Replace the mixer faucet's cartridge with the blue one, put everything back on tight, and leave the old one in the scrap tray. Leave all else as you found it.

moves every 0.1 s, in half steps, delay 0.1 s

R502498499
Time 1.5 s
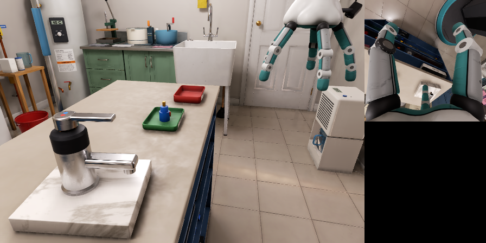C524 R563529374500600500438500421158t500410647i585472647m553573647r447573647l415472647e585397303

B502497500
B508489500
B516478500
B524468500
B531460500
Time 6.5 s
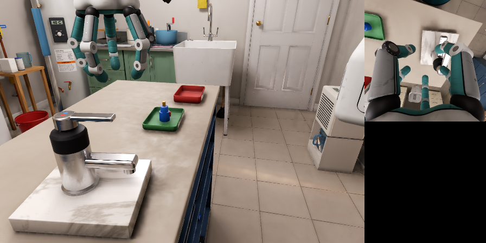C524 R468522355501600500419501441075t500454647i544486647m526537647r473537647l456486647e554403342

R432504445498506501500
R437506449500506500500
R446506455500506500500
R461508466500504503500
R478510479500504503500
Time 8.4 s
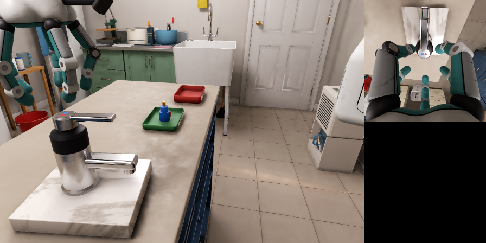C524 R449526339500600500415500447075t500454647i544486647m526537647r473537647l456486647e538413337

R508546504i495502500r503496500l505502500
R508552504500502500500t500506500i495502500m496495500r503496500l505502500
R505544504t500506500i495501500m497495500r503496500l505501500
R503528500t500506500i495501500m497495500r503496500l505501500
R504512499t500506500i495501500m496495500r503496500l505501500
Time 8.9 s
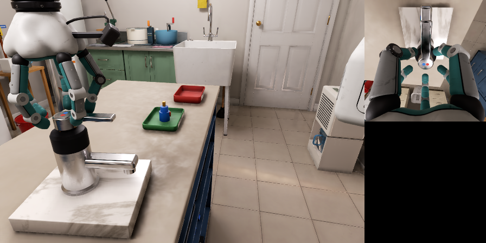C524 R450537340500600500415500448060t500462647i537488647m522530647r477532647l463488647e534417337

R504502499t500505500i495502500m496495500r503496500l505502500
Rt500505500i495502500m496495500r503496500l505502500
Rt500505500i495502500m496495500r503496500l505502500
Rt500505500i495502500m496495500r503496500l505502500
Rt500505500i495502500m496495500r503496500l505502500
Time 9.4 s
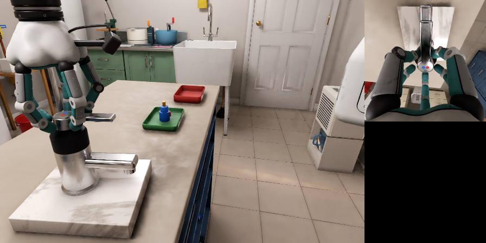C524 R450539340500600500415500448044t500471647i530490647m517523647r481526647l470490647e534417337

Ri494502500m496495500r503495500l505502500
Rt500500499i499500499m499499499r503495499l506502499
Ri500499499r503495500l506501500
Rt500500499r504496500l505501500
R503498500t500515493i479506490m487482489r511486491l517506490
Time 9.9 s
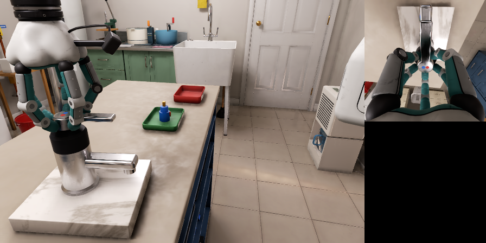C524 R450539340500600500415500448036t500472647i528492647m515521647r485520647l477492647e534417337

Rt500528485i462512476m477469475r520473477l532511476
Rt500528483i461512473m476467471r521471473l534512472
Rt500528482i461511472m475467469r523470471l535512471
Rt500528482m476466469l536512471
Rt500530481i460511469m475465466r525469468l537513468
Rt500532477i457512464m473462460r527467463l540514462
Rt500533477r527466462l541514462
R503490500
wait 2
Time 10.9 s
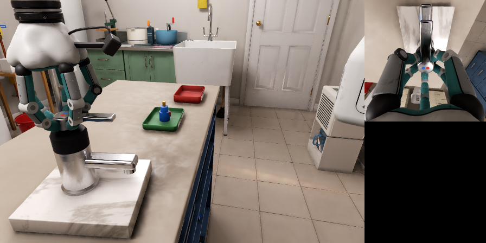C524 R450540340500600500415500448029t500477645i524494645m513518646r486517645l480494645e533418337

R502480499
R502472499i457511464r528467463
R504470499
R503474500
R503470500
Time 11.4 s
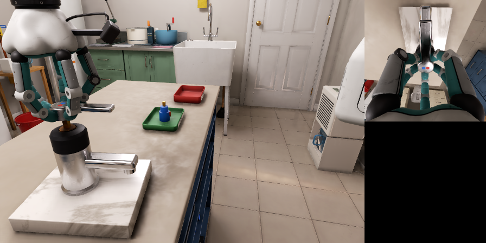C524 R450535340500600500415500448029t500477645i524494645m514518646r487517645l480494645e535416337

R503470500
R506480501
R503490500
hold
R503498500
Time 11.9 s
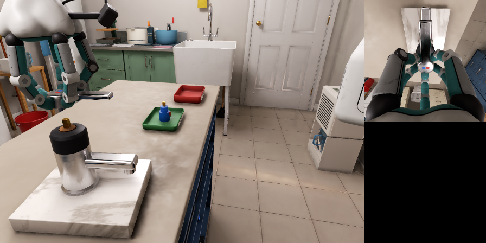C524 R450530340500600500415500448029t500477645i524494645m514518646r487517645l480494645e537414337

R506498501
R511494509
R519490523500500503500t500532478m472463460r528468463
R537500545
R552516564500502503500
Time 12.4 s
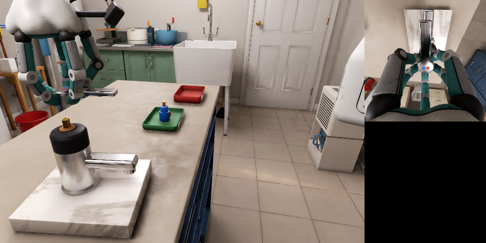C524 R452530343499600500415499448029t500477645i524494645m514518646r487517645l480494645e539413338

R559530574500500503500
R561538577501500504500
R563546576501500504500
R562552574
R557560570500500503500
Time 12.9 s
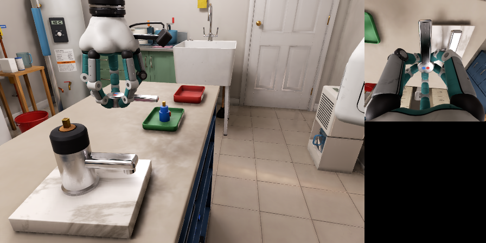C524 R466539361496600500415496448029t500477645i524494645m514518646r487517645l480494645e545409346

R554566567
R551572562501500504500
R546578556
R538586544502500503500
R527588532m471463460r529468462l540512462
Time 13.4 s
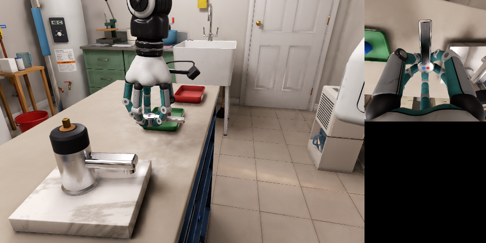C524 R481560380493600499415493448029t500477645i524493645m514518646r487517645l480494645e541414356

R515578519500500503500
R507560507
R506540501501500502500
R504522499
R502508499
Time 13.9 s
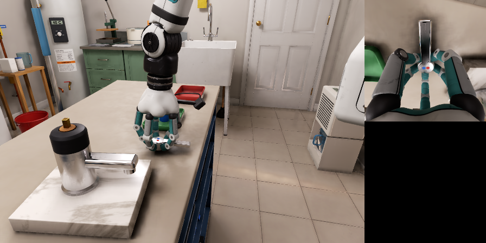C524 R483578383491600500415492448029t500477645i524493645m514518646r487517645l480494645e533425363

hold
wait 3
R503498500
R501502502
hold
hold
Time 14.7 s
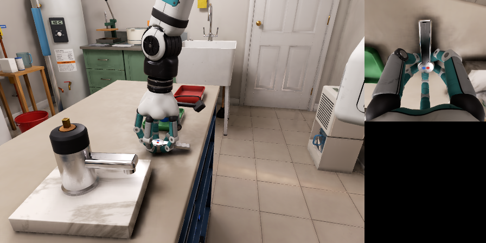C524 R483579383491600500415492448029t500477645i524493645m514518646r487517645l480494645e532426364

R503498500500500503500
hold
Rt501525485i465510476m476470473r523473474l533510475
Rt500509496i486504494m490488493r510490493l513504493
Rt500499500i499500500m500499500r501500500l501500500
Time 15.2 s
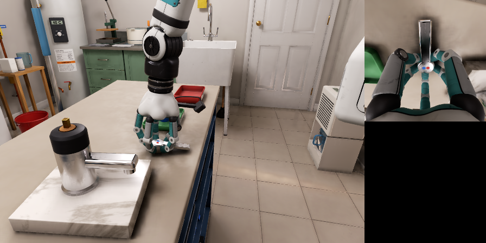C524 R483579383490600500415491448029t500477645i524493645m514518646r487517645l480494645e532426364

Ri500499500m500500499r500501500l499500500
Ri500500499m500500499
Rt500500499i500500499r500500499l500500499
Rt500498499i502499499m500501499r499501499l498500499
Rt500492500i506497500m504507499r495507500l491497500
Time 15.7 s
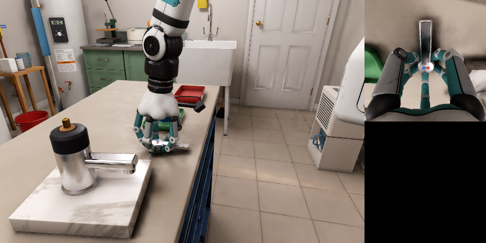C524 R483579383490600500415491448034t500475645i527493646m516520647r486520646l478493646e532426364

R502496499t500486501i511494500m507512499r492512500l485495500
R502486499t500481501i515493501m508513500r491513501l485495501
R503472500t500479501i513494501m508511501r492511501l487495501
R502450499500504500500t500487501i511496501m507509501r493509501l489496501
R498432494499510498500t500493501i509497501m506509501r493509501l489496501
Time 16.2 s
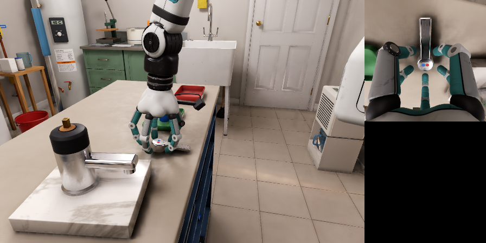C524 R483576383490599500415491448067t500455646i540487646m523533646r477532646l463488646e534424363

R489418484499518498500t500499500i506499500
R479412471498524497500m503504500r497504500
R469416456498530497500t500501500
R462424449497534495500
R457432442497536495500
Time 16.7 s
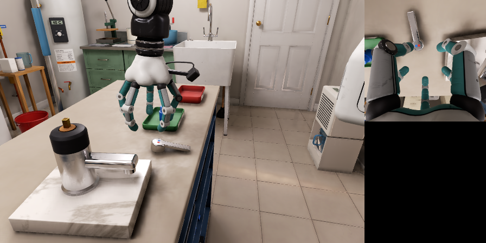C524 R478555377492600500407492465085t500449646i548485647m530541647r470541647l452484647e543413355

R454438437498538497500
R450444432498538497500
R449448431498538497500
R448454429498538497500
R447460427498538497500
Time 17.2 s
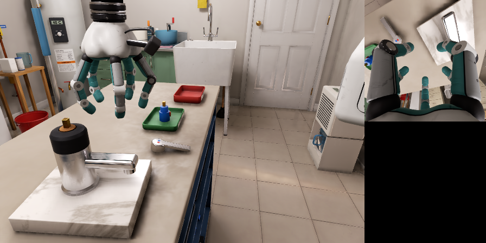C524 R465539360496600501400496499086t500449647i549485647m530541647r470541647l452484647e543410345

R448468429498538497500
R451476434498536497500
R464492449499532498500
R478504469499526498500
R491506487500516500500
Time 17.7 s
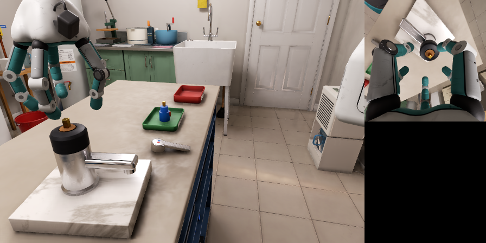C524 R451532342500600501405500532086t500449647i549485647m530541647r470541647l452484647e537414338

R499502496498508501500
R503500500
hold
R503498500500500500500
hold
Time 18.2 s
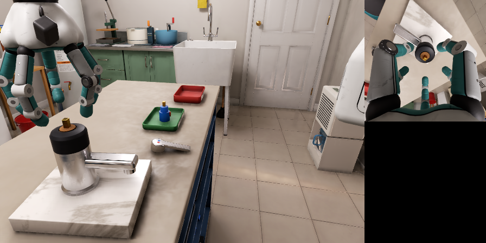C524 R450534340500600500408500540086t500449647i549485647m530541647r470541647l452484647e536415337

R503500500t500502500i498500500m499499500r501499500l502501500
R504506502t500505500i495501500m497496500r503496500l505502500
R504516502t500505500
R504532502t500505500i495501500m497496500r503496500l505502500
R503542500t500505500i495502500m497496500r503496500l505502500
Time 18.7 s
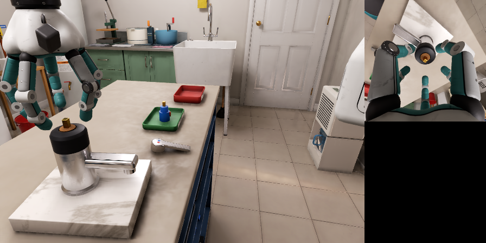C524 R450536340500600500408500540079t500453647i545485647m528539647r472538647l455486647e535416337

R503544500t500505500i495502500m497496500r503496500l505502500
R503538500t500505500i495502500m497496500r503496500l506501500
R503528500t500505500i495502500m497496500r503496500l506501500
R503518500t500505500i495501500m497496500r503496500l506501500
Rt500505500i495501500m497496500r503496500l505502500
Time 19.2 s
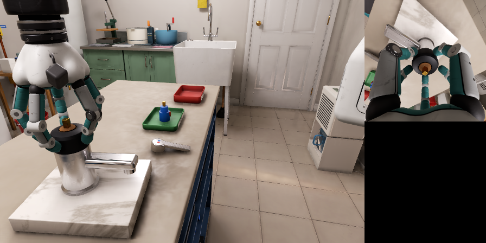C524 R450547340500600500408500540064t500461647i538488647m524533647r476532647l464488647e530421337

Rt500500499i495501500m497496500r503496500l505502500
Rt500499500i501500500m497496500r503496500l501501500
Ri501500500m497496500r503496500
Rm500500499r503496500
Rt500510497i485505495m491488495r508489495l516505494
Rt500521492i471509487m483477487r516479487l529510486
Rt500528487i462512479m477469479r522471478l538513477
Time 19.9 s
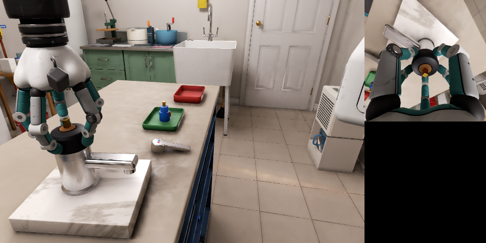C524 R450548340500600500408500540055t500462647i536488647m521529647r480527647l467489647e530421337

R503488500r521471479
R503474500i464511480l536512478
R503454500t500525488
R503438500
R503432500
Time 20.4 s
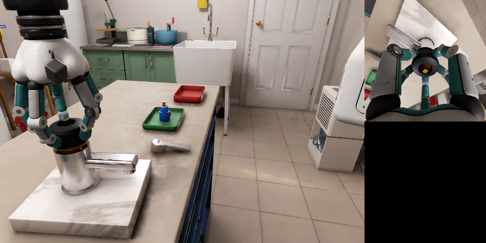C524 R450544340500600500408500540052t500464646i535489646m520528646r481526646l468490646e532419337

R504444499
R503474500
hold
hold
hold
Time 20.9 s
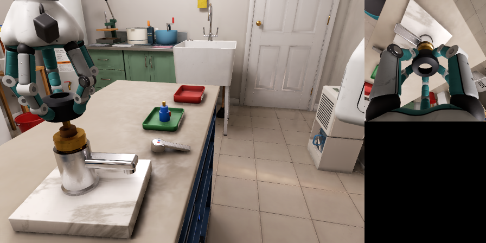C524 R450533340500600500408500540052t500464646i535489646m520528646r481526646l468490646e536415337

hold
hold
R498494511500510500500
R490490524500522500500
R479498547500532500500
R467512567500536500500
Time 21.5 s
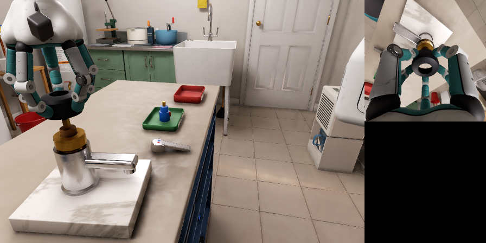C524 R449532343500600500412500547052t500464646i535489646m520528646r481526646l468490646e535416338

R459526580500538500500
R457534584501538502500
R458542583501538502500
R460546582501536502500
R460554579501536502500
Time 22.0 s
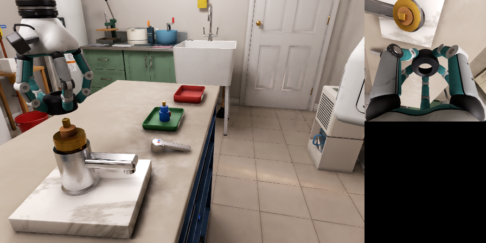C524 R437540363501600500433500575052t500464646i535489646m520528646r481526646l468490646e525428348

R462560575501538502500
R465568569501538502500i464512480m479470480r519471480
R469574561501536502500
R476582549501536502500
R484586536501536502500
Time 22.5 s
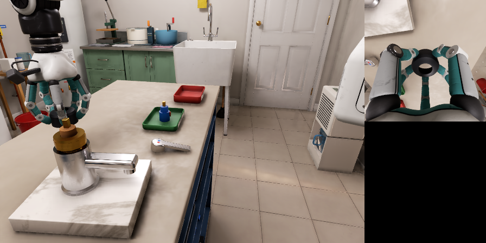C524 R427558383501600500463500593052t500464646i535489646m520528646r481526646l468490646e515450358

R493576517500532503500
R499558506500528503500
R503536500501518502500
R503522500
R502508499501502502500
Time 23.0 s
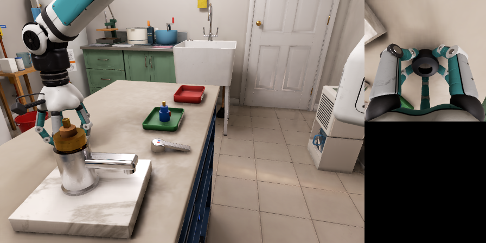C524 R424576388500600500490500599052t500464646i535489646m520528646r481526646l468490646e511467361

hold
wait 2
Rt500513495i480507492m489484492r510484492l520506492
R504500499500498500500t500500501i499500500m500499500r500499500l501500500
Rt500499500i501500500m500501500r500501500l499500500
hold
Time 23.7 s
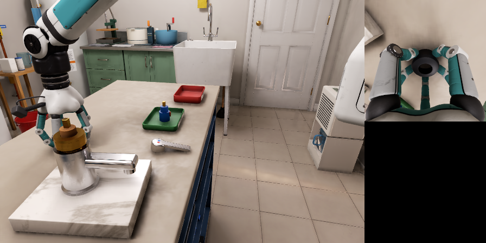C524 R424577388500600500490500600054t500463646i535489647m520528646r481527646l467490647e511468361

Rt500500499m500500499r500500499
Rt500499500i500500499l500500499
R504498499t500495500i504499500m503503500r497503500l496498500
R503494500t500490500i508497500m507509500r492510500l489496500
R503480500i508497500l489496500
R504464499t500496500i504498500m504505500r495506500l493498500
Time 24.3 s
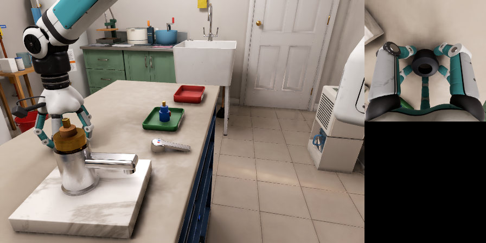C524 R424577388500600500490500599070t500455646i541487646m525534646r476533646l460487647e511468361

R507440495500504500500t500501500l498499500
R509422489500508500500
R518412470500514500500
R530412449499518498500
R539416434499524498500
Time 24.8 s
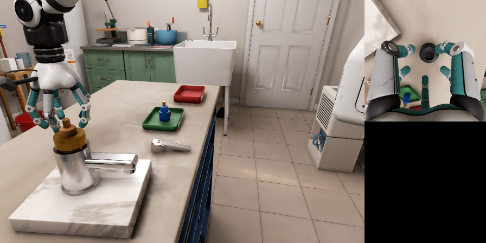C524 R427559383500600500498500600076t500454646i544486646m527538646r473537646l456485647e514453359

R544424427500528500500
R545432422500530500500
R547438418499530498500
R548446415499530498500
R550450414500530500500
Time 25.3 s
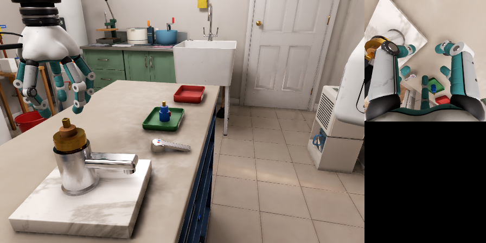C524 R438541362500600500524500597076t500454646i544486646m527538646r473537646l456485647e525429348

R551458413500528500500
R550466418499528498500
R537484438497526500500
R523498460497522500500
R513504481499514498500
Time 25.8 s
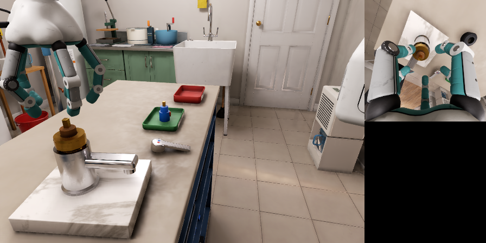C524 R449533342499600500548500588076t500454646i544486646m527538646r473537646l456485647e535416338

R507504493
hold
R503498500
hold
hold
R503508500t500501500i499500500m499499500r501499500l502501500
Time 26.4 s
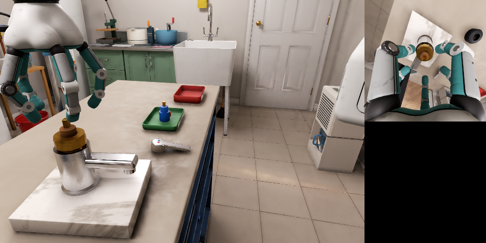C524 R450534340500600500552500586076t500454646i544486646m527538646r473537646l456485647e536415337

R503518498t500504500i496501500m497497500r503497500l505502500
R503532498
R503542500t500504500i496501500m497496500r503497500l505502500
R504546502t500504500i496501500m498496500r502497500l505502500
R503540500t500504500i496501500m498496500r502497500l505502500
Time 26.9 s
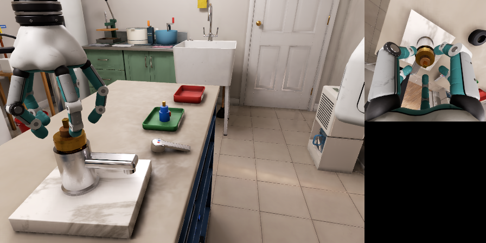C524 R450542340501600500552500586067t500459646i540487646m524534646r476534646l461487647e533418337

R504530499t500504500i496501500m498497500r502497500l505501500
R503518500t500504500i496501500m497497500r502497500l505501500
R503508500t500504500i496501500m497497500r502497500l505501500
Rt500504500i496502500m498497500r502497500l505502500
Rt500504500i496502500m498497500r502497500l505502500
